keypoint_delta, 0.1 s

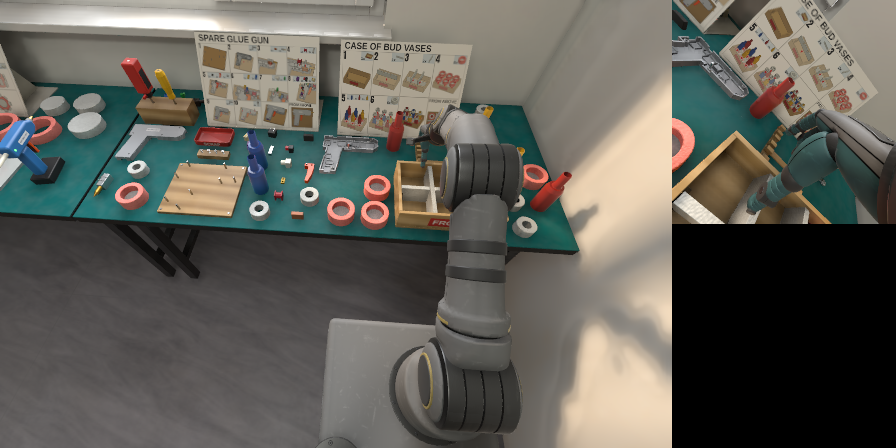R 246 622 646, 1 100 1, 6 -1 100, 60, tips 13 -11 103, 13 88 104, 5 37 62. Base. Head 4 57. Camera 771, 0 84 54, 100 0 0

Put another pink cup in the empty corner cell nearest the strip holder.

R439500490513500503481502493t500500500i500500499m500500499 B500500500
